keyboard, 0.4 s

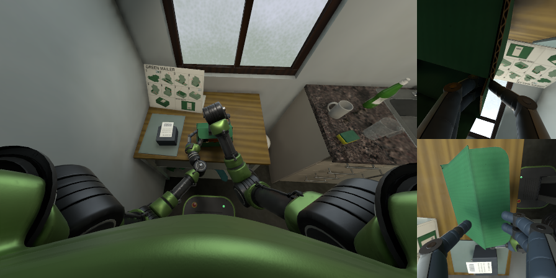R 21 663 424, 0 100 3, 1 3 -100, 52, tips 0 -35 146, 12 34 147, -12 34 147. L -66 752 444, 23 1 97, -97 8 23, 0, tips 0 10 144, 12 -3 145, -12 -7 146. Base. Camera 864, 0 88 47, 100 0 0

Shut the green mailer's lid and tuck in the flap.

R> d1 f22 i4 q1 L> a2 s7 z5 thumb 0 10 2 index 0 -16 7 middle 0 -7 1
